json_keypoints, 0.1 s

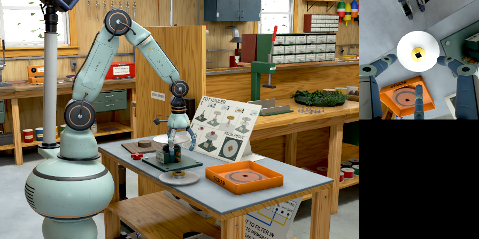R 353 -136 136, 0 1 -100, 86 51 0, 92, tips 0 -61 147, 44 25 147, -44 25 147. Base. Camera -618 -1592 615, 55 81 -20, 83 -56 -1
{"arm": {"points": [353.4, -137.9, 256.4, 305.0, -165.1, 136.2, 401.3, -107.7, 136.7], "thumb": [0.0, -60.7, 146.8], "index": [43.9, 25.0, 146.7], "middle": [-44.1, 25.4, 146.7]}, "base": [0.0, 0.0, 0.000]}

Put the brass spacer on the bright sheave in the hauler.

{"arm": {"points": [352.2, -139.6, 227.4, 307.0, -165.0, 107.6, 395.8, -113.0, 107.3], "thumb": [0.0, -51.7, 146.8], "index": [40.9, 23.0, 146.7], "middle": [-41.1, 23.4, 146.7]}, "base": [0.1, 0.0, 0.000]}
